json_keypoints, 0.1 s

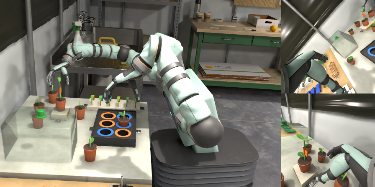R 671 -192 126, -10 55 -83, 97 25 5, 64, tips 13 1 105, 18 77 106, 3 78 106. L 410 303 278, 0 0 -100, -100 0 0, 81, tips 13 10 103, 18 -89 104, 3 -90 105. Base. Camera 496 1231 704, -14 -91 -40, -99 12 7
{"right": {"points": [683.0, -257.8, 225.2, 630.8, -201.9, 123.7, 711.8, -181.1, 128.0], "thumb": [12.8, 1.1, 104.7], "index": [18.0, 77.3, 105.5], "middle": [3.1, 77.6, 105.7]}, "left": {"points": [410.2, 303.4, 397.5, 359.7, 303.2, 277.6, 460.3, 303.3, 277.4], "thumb": [12.7, 10.4, 103.3], "index": [17.8, -89.1, 104.3], "middle": [3.5, -89.6, 105.2]}, "base": [0.0, 0.0, 0.000]}

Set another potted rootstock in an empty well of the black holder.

{"right": {"points": [724.9, -253.8, 219.3, 675.6, -185.7, 123.8, 759.3, -175.1, 125.5], "thumb": [12.9, 0.5, 104.7], "index": [18.0, 77.5, 105.5], "middle": [3.2, 77.7, 105.8]}, "left": {"points": [409.9, 303.8, 397.5, 359.5, 303.6, 277.6, 460.1, 303.7, 277.4]}, "base": [0.1, 0.1, 0.000]}
